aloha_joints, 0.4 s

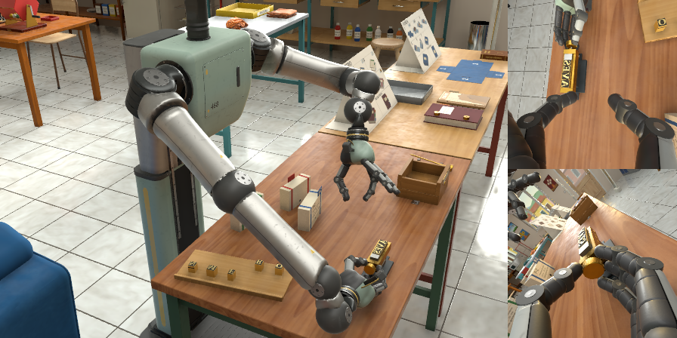R joints 63 19 -98 18 -38 88 152, 639 -129 860, -4 99 -16, 76 -7 -64, 26, tips 0 -21 144, 23 12 144, 0 23 147, -23 13 144. L joints 63 36 -60 110 -74 -16 150, 539 15 976, 24 -52 -82, -97 -5 -26, 38, tips 0 29 145, 23 -103 129, 0 -27 147, -23 -102 129. Torso joints 749. Base. Camera 1003 -1197 1714, -49 75 -46, 85 53 -3
[1.107, 0.624, -1.048, 1.925, -1.288, -0.287, 2.613, 0.30, 0.000, 0.029, 0.145, 0.023, -0.103, 0.129, 0.000, -0.027, 0.147, -0.023, -0.102, 0.129, 1.097, 0.328, -1.708, 0.321, -0.670, 1.528, 2.656, 0.21, 0.000, -0.021, 0.144, 0.023, 0.012, 0.144, 0.000, 0.023, 0.147, -0.023, 0.013, 0.144, 0.749, 0.000, 0.000, 0.000]

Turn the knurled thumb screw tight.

[1.107, 0.625, -1.048, 1.925, -1.288, -0.287, 2.613, 0.30, 0.000, 0.029, 0.145, 0.023, -0.102, 0.129, 0.000, -0.027, 0.146, -0.023, -0.102, 0.129, 1.075, 0.443, -1.688, 0.535, -0.374, 1.430, 1.971, 0.29, 0.000, -0.027, 0.145, 0.023, 0.024, 0.146, 0.000, 0.026, 0.147, -0.023, 0.023, 0.146, 0.749, 0.000, 0.000, 0.000]
